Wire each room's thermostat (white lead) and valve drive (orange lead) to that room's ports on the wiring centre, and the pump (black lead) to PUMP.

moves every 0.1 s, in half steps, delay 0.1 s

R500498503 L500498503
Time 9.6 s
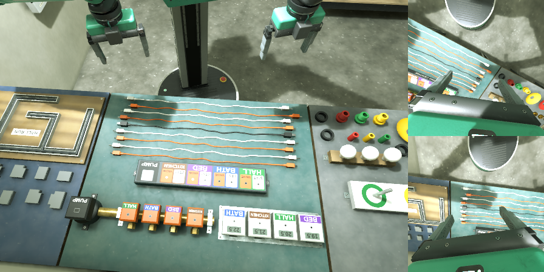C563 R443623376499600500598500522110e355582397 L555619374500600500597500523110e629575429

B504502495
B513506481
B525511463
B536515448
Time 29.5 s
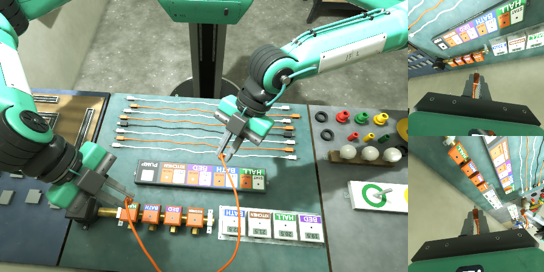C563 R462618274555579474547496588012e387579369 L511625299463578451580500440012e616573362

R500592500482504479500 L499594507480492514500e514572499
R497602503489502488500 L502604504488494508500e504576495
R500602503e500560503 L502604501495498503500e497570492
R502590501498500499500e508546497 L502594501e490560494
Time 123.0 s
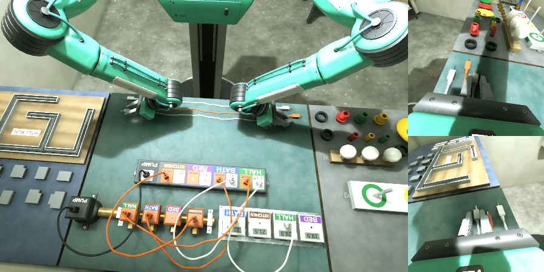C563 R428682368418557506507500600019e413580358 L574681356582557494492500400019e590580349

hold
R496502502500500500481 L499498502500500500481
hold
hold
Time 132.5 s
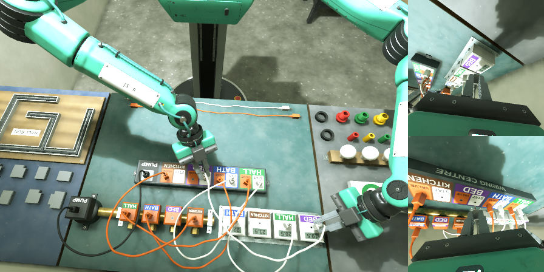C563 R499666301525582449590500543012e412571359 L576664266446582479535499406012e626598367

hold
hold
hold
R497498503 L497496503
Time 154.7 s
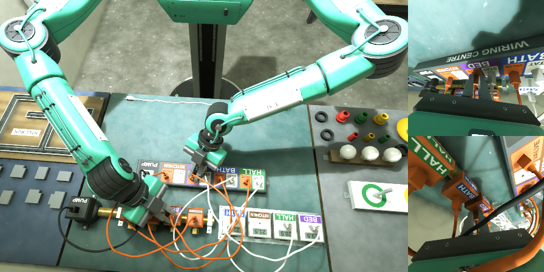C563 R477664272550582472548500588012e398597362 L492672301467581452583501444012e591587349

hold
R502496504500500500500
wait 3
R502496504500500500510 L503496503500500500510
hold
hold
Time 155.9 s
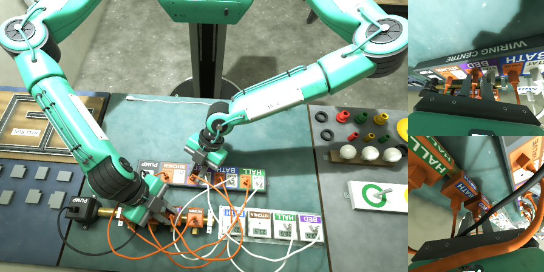C563 R477663272549582472548500588022e398596362 L492672301467581452583501444022e592587349

R474450520 L517458526
R467432529 L524442537500502497500
R465422544502498507500e462446522 L531428540502506491500e527438518
R466424560506496518500 L537422543507510482500
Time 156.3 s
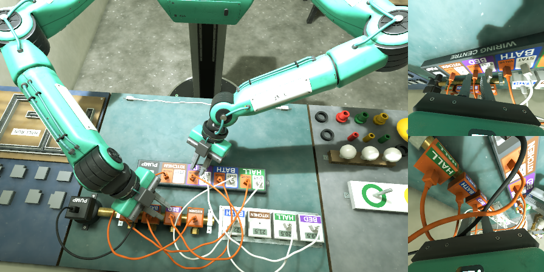C563 R471652276549583472548500587022e389588367 L496663307468582453582500443022e598578352

R470444574507494525500 L538426541513512476500
R472470581508492531497 L540436540515516471497
R473492583511492533500e494450513 L542450540516518466500
R473500583512492535500e501448511 L547458544516518466500
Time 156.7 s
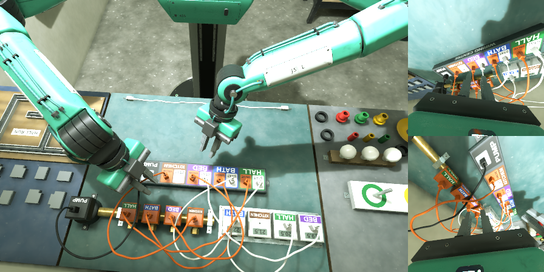C563 R466643290537590478545504589019e384578371 L503649314477589461577492436020e600566355

R475502584511492533500 L553472549516518466500
R475502584510492535500 L559486551516518466500
R475500584510494535500 L560496553516518466500e502476510
R475500584511494533500 L562498554518518468500e499476510
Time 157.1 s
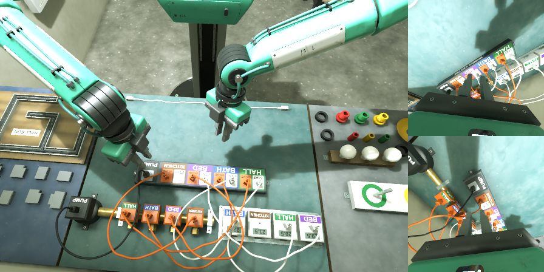C563 R460643307515598486538507592019e383568374 L514643323495596473564483426019e601557359

R473500583511492533500 L561500555518518468500
R473500583511492533500e517466502 L561500555515516468500
R474498581511492533500e520464501 L559498554515516468500
R474496581511492533500e524466500 L560496553515518468500
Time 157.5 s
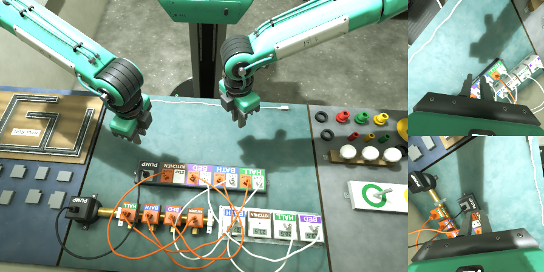C563 R454643324492599493532509594019e385560376 L526643335515598484550479416019e602552361

R474496581511492533500 L560498553515518468500
R474496581511492533500 L560500553515516468500
R474500581511494533500 L559504551515516468500
R474502581510494535500 L559508551516518466500
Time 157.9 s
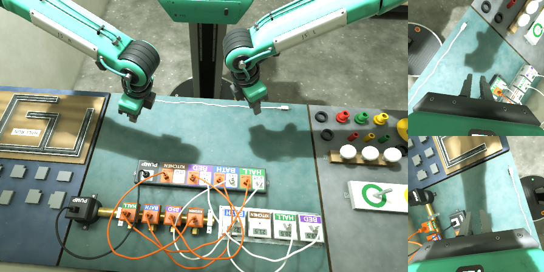C563 R449643341469595499524509597019e389553376 L539643345535593491533479408019e601549363

R474510578510492535500e543484484 L556518549516518466500e475498489
R477520575511492533500e548492478 L553526546515518468500e466506484
R478532571511494533500e553506469 L550534543515516468500e463516476
R479540564509494532500e558520463 L548536539516516469500e460524473
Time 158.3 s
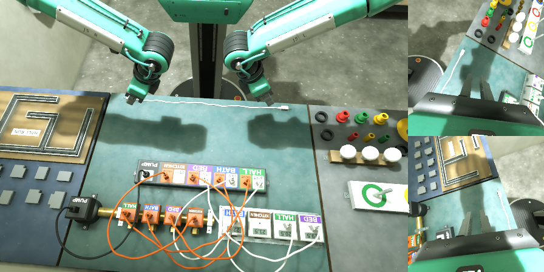C563 R444645357446584503516507598019e397549374 L551647355556583495516483403019e597549361

R479544561509494532500 L547538538516518469500
R480546562509492532500 L545540539515518468500
R482556564511494530500 L545550539513516469500
R482568564509494526500 L544562538512514474500
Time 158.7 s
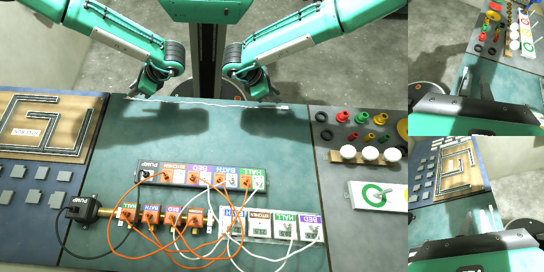C563 R439654370428569505510503599019e409555365 L561655363573568496501493400019e588554355

R485572551506496518500 L535566530509510481500
R491570535502498510500 L521562521
R496554520e524550484 L509548514501502498500
R498538511 L505532510e504542493
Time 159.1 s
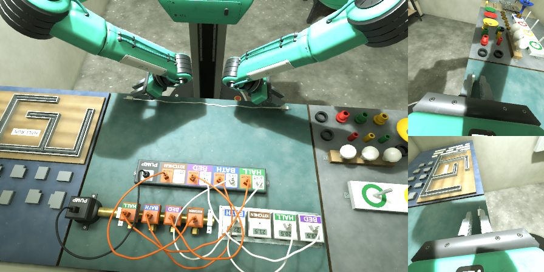C563 R436669380418557506507500600019e421570358 L568669369582558494493500400019e580568349

R499520507 L500518506e517536496
R499508504 L500508503e523526498
R500502503 Le516514500
hold
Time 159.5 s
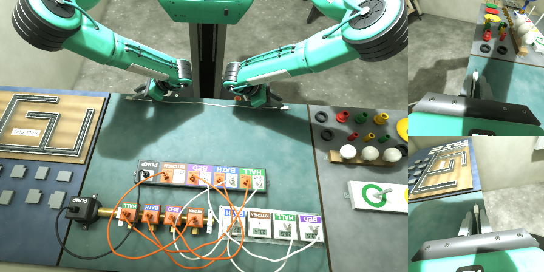C563 R436675382418557506507500600019e423574356 L569674370581558494492500400019e583575348

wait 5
R499500502 L499500502
hold
hold
hold
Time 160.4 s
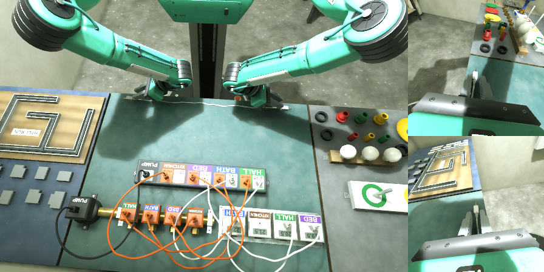C563 R436675382418557506507500600019e423575356 L569674370581558494492500400019e583575348

R492502501500502500500 L506502502
R480508501502504501500 L513508503500498500500
R470518503502506501500e460526503 L520518501
R468526504e448544505 L524526500
R473526503500502500500e459536504 L518524500498500499500e514522499
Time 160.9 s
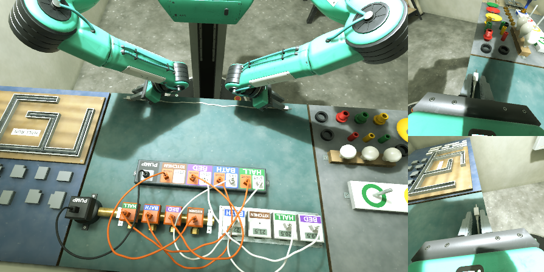C563 R432677382418557508510499600019e419577357 L572676370581558495493500400019e585577348

R482520503 L511518502e518526500
R492510503 L506510502e520524501
R497506503 L504506501e519522503
L502502501e514512502
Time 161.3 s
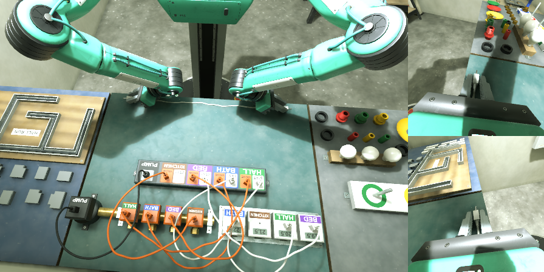C563 R428682382418557509511499599019e413582357 L575681370582557494493500400019e588582348

hold
hold
R499502502498500499481 L499498502500500500481
hold
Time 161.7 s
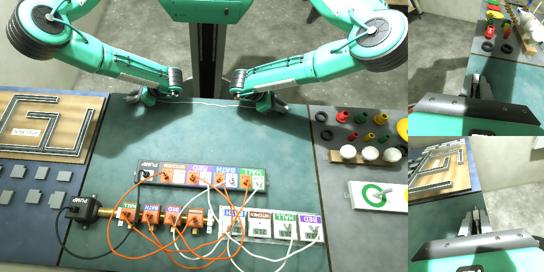C563 R428682382418556509511499599019e413582357 L575681370582557494493500400019e590583348

hold
hold
R500500500
R500492500 L497488503
R503478500 L495474503
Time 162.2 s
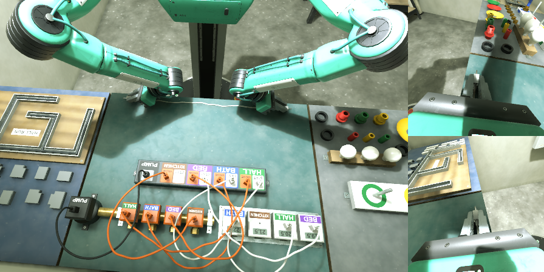C563 R428681383418557509511500599012e413582357 L575681370582557494493500400012e590583349

R508454499498504499500 L490452502500498503500
R514434499498506496500 L487432499499496504500
R518418492495514490500 L484414488499490510500
R521410482491520486500 L480408477498484514500
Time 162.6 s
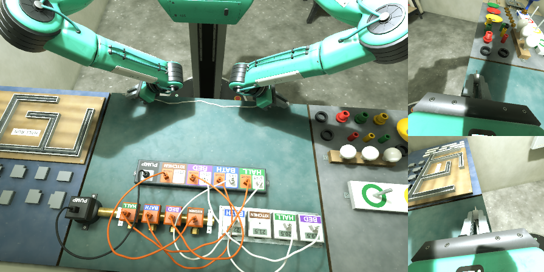C563 R430671382420559511514501599012e409571360 L573670370580560496495499400012e595572352

R523416470489526482500 L481414464499480520500
R523428464487528481500 L483426456497480521500
R523434459487530478500 L484434449499480523500
R524438454487530478500e456458539 L485436444499480523500e545464539
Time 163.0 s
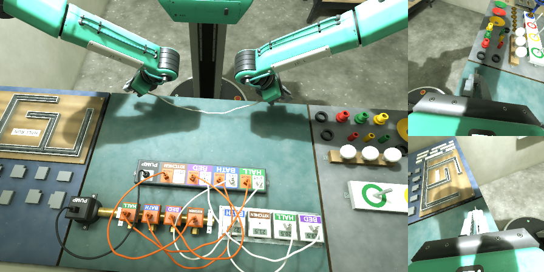C563 R434656376430569518530505595012e400561367 L569654363572570505508499400012e605562359

R524438452487530478500e463464537 L486434443499478523500e539470537
R525436450489528480500e467470532 L485432442499480523500e535478533
R526432449488528477500e468476531 L483432440500482524500e529484525
R528430447488528477500e471480528 L483430437502482525500e521486521
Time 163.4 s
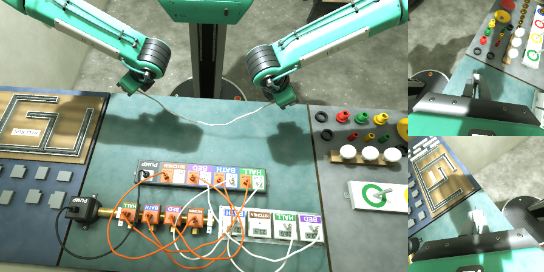C563 R440643365446581525551507586012e392553375 L566641350557581514523501403012e614555367

R528428447487526475500e475482526 L483426435500484527500
R529426443487526475500e482482524 L481424430499486526500
R530426441487524475500 L479426426498488527500
R535428438485520474500 L477434419496490529500
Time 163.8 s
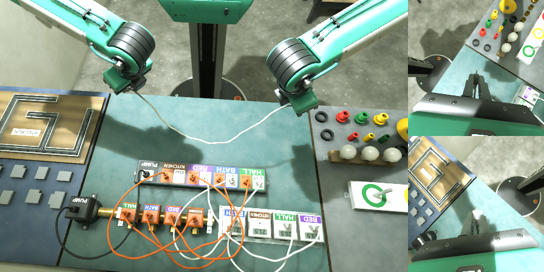C563 R446628353467591526568503573012e386548381 L562625336539590521534507406012e618552371

R542442430483518474500 L472452410495492530500
R549456423480516474500e514496491 L466470402494494532500e474512475
R555476418476514476500e522500484 L462484398490496533500e471518472
R558486418473512476500e521508482 L462490398485498535500e472524471
